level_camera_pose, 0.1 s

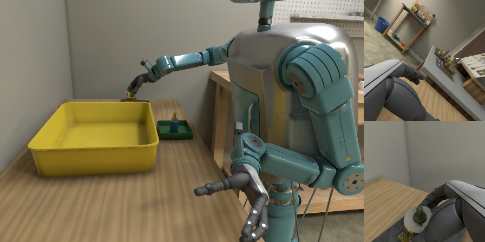R -229 315 1306, -61 77 -21, -32 0 95, 79, tips 15 -3 126, 21 90 126, 4 92 126. L 85 313 420, -78 13 -61, -62 -17 77, 96, tips 15 12 123, 21 -106 124, 4 -106 125. Base. Camera 390, 1 33 95, 100 -4 0
R443579576439577479468500595079t500500500i500500500m500500500 L521578355422513439438483577096t500500500i500500500m500500500 B500500500

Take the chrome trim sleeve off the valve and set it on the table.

R443579576439577479468500595076t500503499i500501500m500499499
